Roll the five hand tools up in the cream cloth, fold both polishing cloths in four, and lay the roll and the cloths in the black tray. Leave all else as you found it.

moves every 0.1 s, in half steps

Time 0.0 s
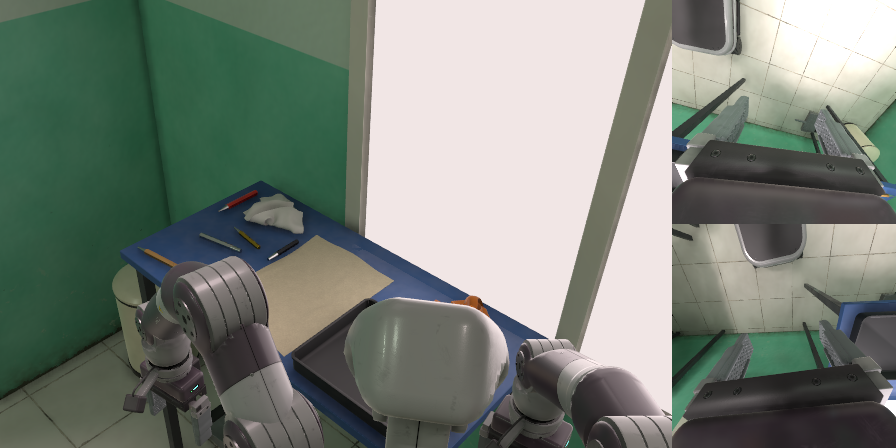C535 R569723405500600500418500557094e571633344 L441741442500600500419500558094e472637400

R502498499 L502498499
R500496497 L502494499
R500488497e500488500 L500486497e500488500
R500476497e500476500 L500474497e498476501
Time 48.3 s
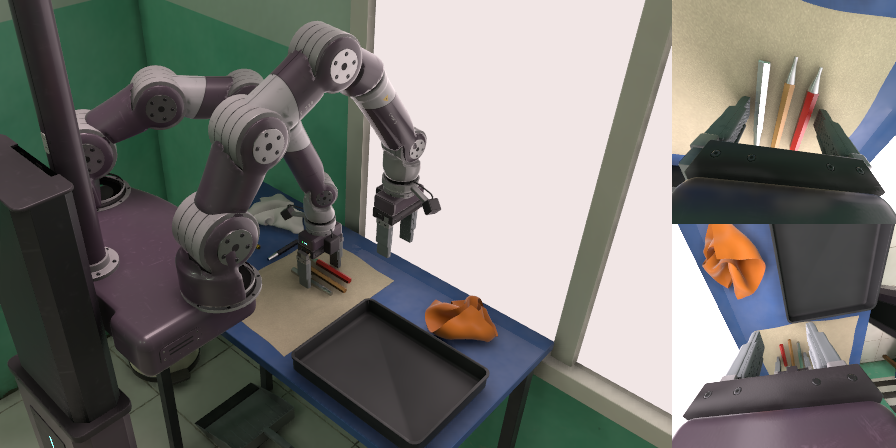C535 R533713531499600500432500427060e498604501 L496764568500600500568500573090e460647556

hold
L497498500
hold
L497498500500500500493
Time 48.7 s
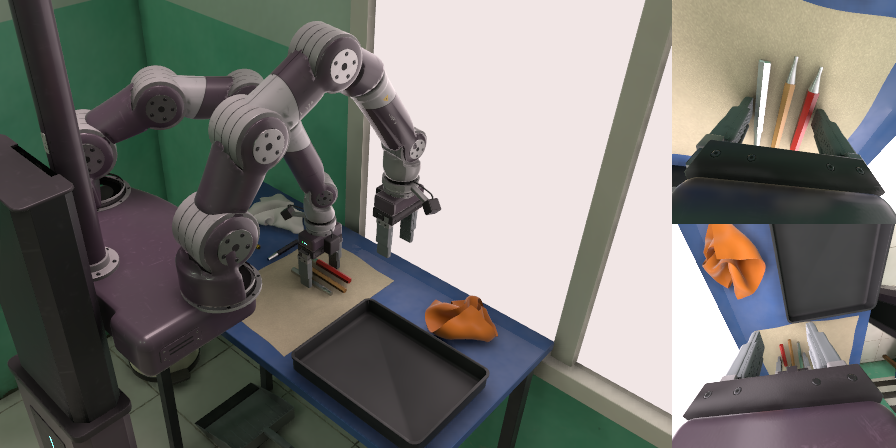C535 R533713531499600500432500427060e498604501 L496764567500600500568500573083e460647556

hold
hold
hold
L496498498500500500493
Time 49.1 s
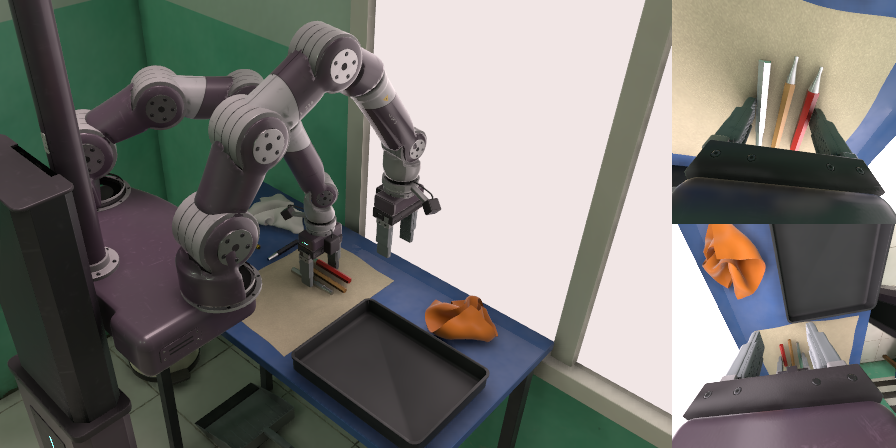C535 R533713531499600500432500427060e498604501 L496764567500600500568500573076e460647556

hold
hold
hold
L497498500500500500493
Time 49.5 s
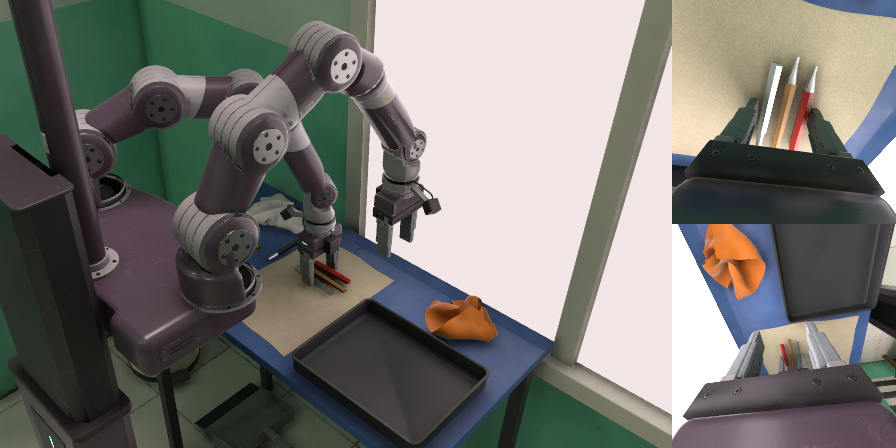C535 R533713531499600500432500427060e498604501 L495764567500600500568500573069e460647556

hold
hold
hold
L499498498500500500493
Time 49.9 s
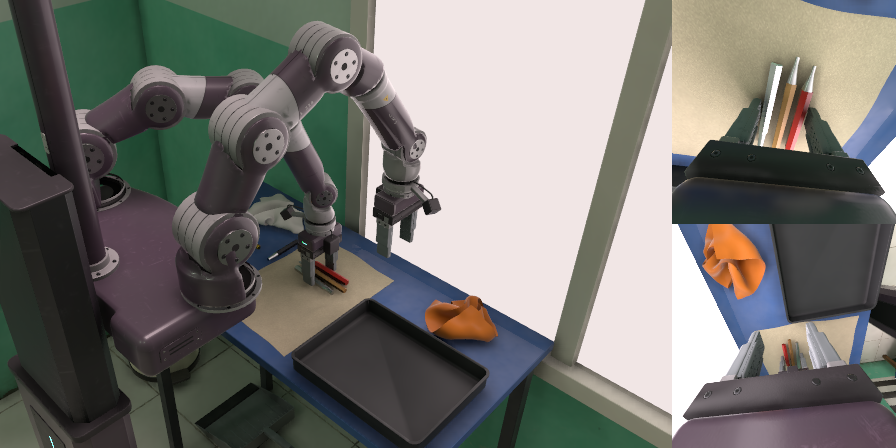C535 R533713531499600500432500427060e498604501 L495764567500600500568500573062e460647556

hold
L497498500
hold
L497498500502500499494
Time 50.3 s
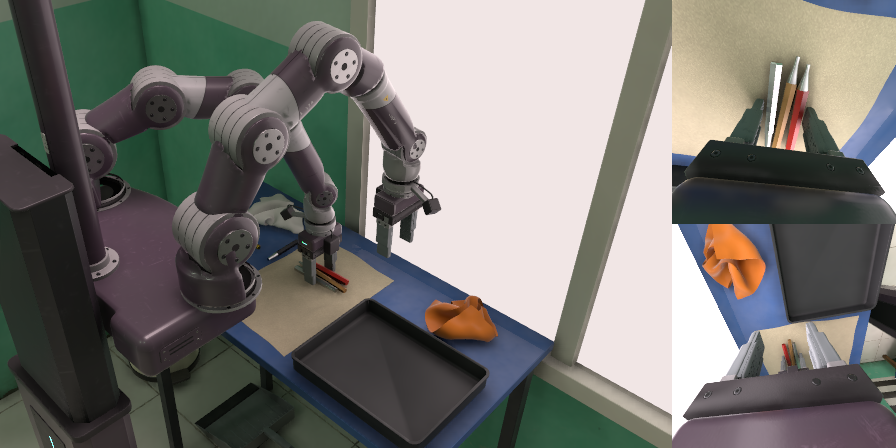C535 R533713531499600500432500427060e498604501 L495764567500600500568500573055e460647556

hold
hold
hold
L497498500499500498493
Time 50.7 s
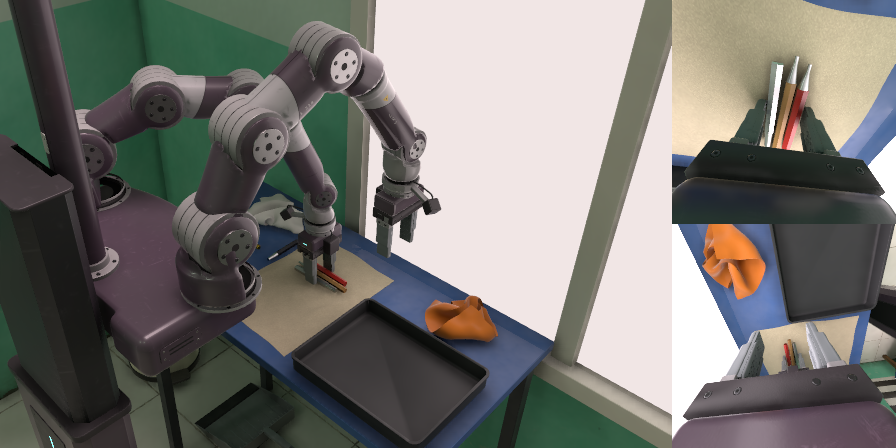C535 R533713531499600500432500427060e498604501 L495763567500600501568499573049e460646556

hold
hold
L496500498
hold
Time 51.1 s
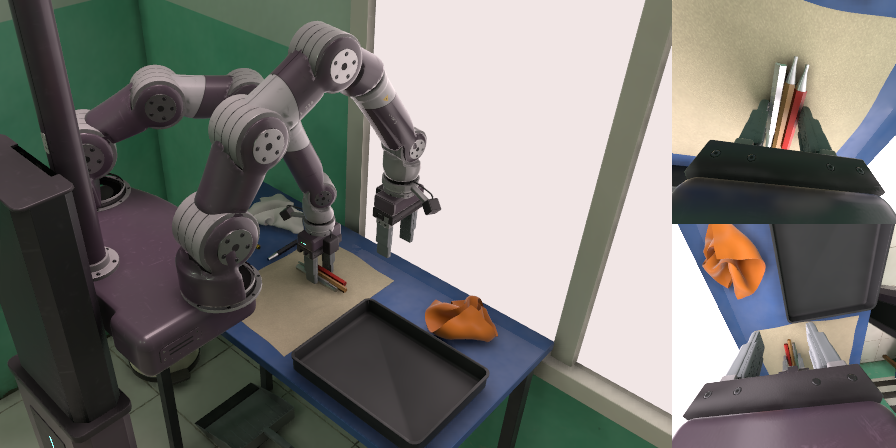C535 R533713531499600500432500427060e498604501 L495764567501600500568499573042e460646556

hold
hold
hold
L497492500500500503508
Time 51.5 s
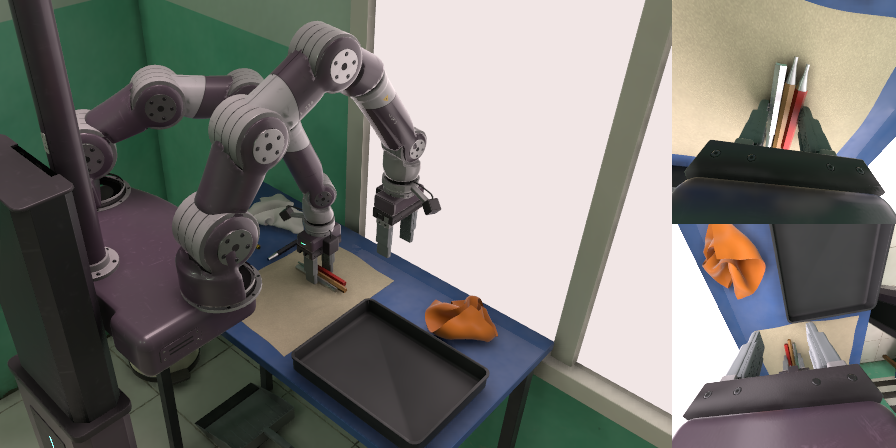C535 R533713531499600500432500427060e498604501 L495764567501600500568499573042e460646556

L497482500
L497456502
L494434505
L490444510500488500500
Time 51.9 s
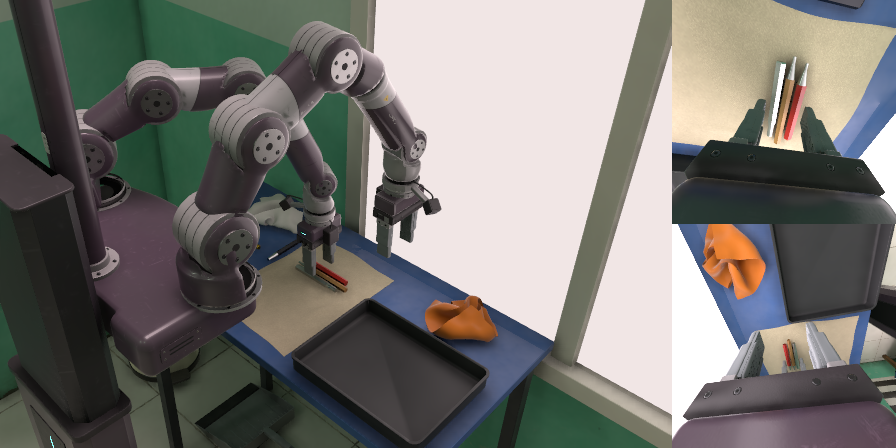C535 R533713531499600500432500427060e498604501 L495755567500600500568500573050e458639556

L487470513498476501496
L485486514498468501500
L484494515500466500500
L484496518500466500500
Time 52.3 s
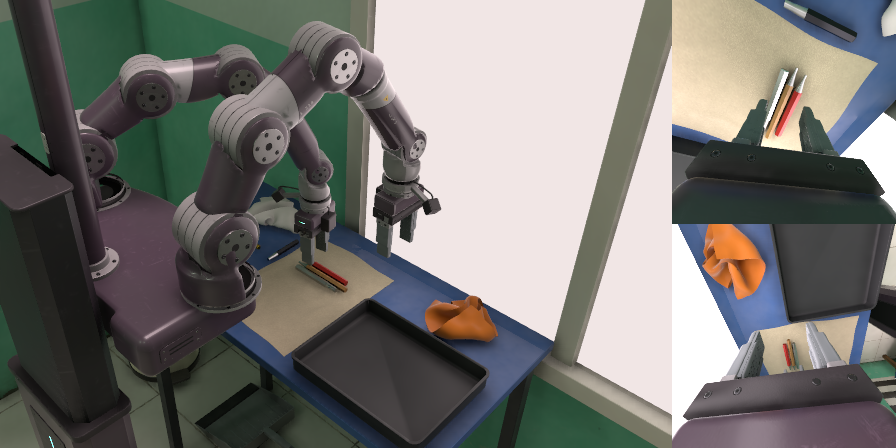C535 R533713531499600500432500427060e498604501 L492751570499600500551501586046e456635558

L484496518500466500496
L481498518500468500500
L481498518500468500500
L482498519500466500500
